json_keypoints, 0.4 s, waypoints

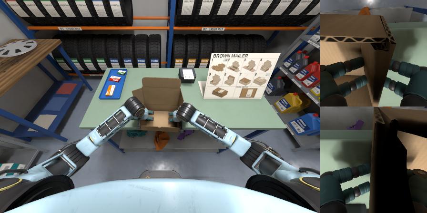R 458 -112 883, 38 1 -93, -1 100 1, 3, tips 19 -9 108, 19 10 107, -19 8 107, -19 -11 107. L 457 103 897, 29 -4 -96, 6 100 -2, 19, tips 18 15 107, 19 -20 108, -19 -18 107, -19 15 108. Base. Head 0 55. Camera 125 0 1490, 57 0 -82, 0 -100 0
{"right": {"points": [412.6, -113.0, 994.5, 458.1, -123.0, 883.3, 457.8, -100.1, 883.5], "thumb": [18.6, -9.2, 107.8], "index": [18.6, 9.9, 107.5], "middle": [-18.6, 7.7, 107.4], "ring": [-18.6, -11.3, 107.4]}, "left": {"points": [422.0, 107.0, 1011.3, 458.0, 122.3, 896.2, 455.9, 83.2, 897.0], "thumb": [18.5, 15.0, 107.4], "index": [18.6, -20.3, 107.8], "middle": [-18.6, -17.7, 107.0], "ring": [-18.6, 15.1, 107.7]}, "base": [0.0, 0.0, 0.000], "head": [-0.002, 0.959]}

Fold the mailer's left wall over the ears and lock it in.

{"right": {"points": [410.8, -113.8, 990.2, 458.2, -121.4, 879.8, 457.7, -101.4, 880.0], "thumb": [18.6, -0.2, 100.8], "index": [18.6, -5.5, 93.4], "middle": [-18.6, -6.0, 94.1], "ring": [-18.6, 6.0, 92.8]}, "left": {"points": [408.0, 107.5, 993.2, 457.7, 124.7, 883.5, 455.5, 85.3, 883.4], "thumb": [18.5, 15.2, 108.3], "index": [18.6, -21.3, 109.0], "middle": [-18.6, -20.1, 108.2], "ring": [-18.6, 15.5, 107.0]}, "base": [-0.1, 0.3, -0.001]}
